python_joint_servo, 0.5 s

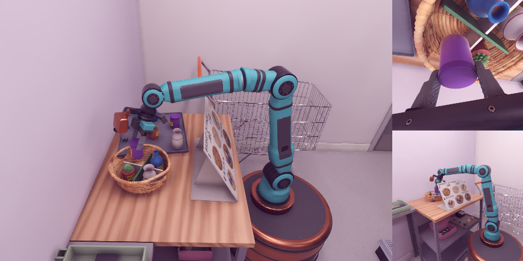R joints -38 8 89 9 61 -24, 640 496 999, 21 35 -91, -86 52 0, 54. Base. Camera 50 1181 1692, 34 -74 -58, -90 -43 3
arm.servo_j([-0.666, 0.132, 1.552, 0.165, 1.063, -0.414])
arm.gripper.move(0.054)
base.move(0.000, 0.000, 0.000)

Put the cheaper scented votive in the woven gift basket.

arm.servo_j([-0.665, 0.137, 1.613, 0.175, 1.001, -0.439])
arm.gripper.move(0.050)
